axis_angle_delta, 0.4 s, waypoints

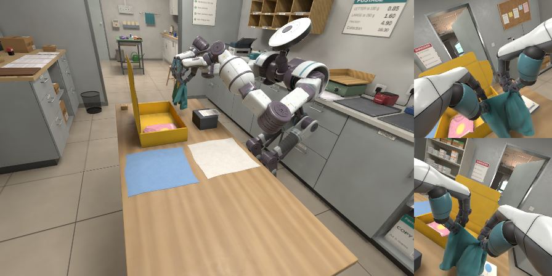R 804 -138 226, 28 25 -93, 94 13 32, 0, tips 17 56 150, 30 67 154, 5 70 155. L 809 -45 225, 28 -25 -93, -94 13 -31, 2, tips 23 -48 152, 29 -72 154, 5 -70 154. Base. Camera 1143 1017 525, -37 -77 -52, -92 39 7

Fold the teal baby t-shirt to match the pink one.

right position: 0.4 -0.3 -3.3; rotation: 0.09 -0.98 -0.15 1.7; thumb: 0.8 2.7 -1.3; index: -0.1 -2.3 -1.1; middle: 0.2 -1.5 -0.7
left position: 0.4 0.2 -3.3; rotation: -0.02 -0.99 0.10 1.6; gripper: 0.1; thumb: 0.1 -2.0 -0.7; index: 0.0 1.5 -0.6; middle: 0.1 0.6 -0.3
base: 0.0 0.0 0.0
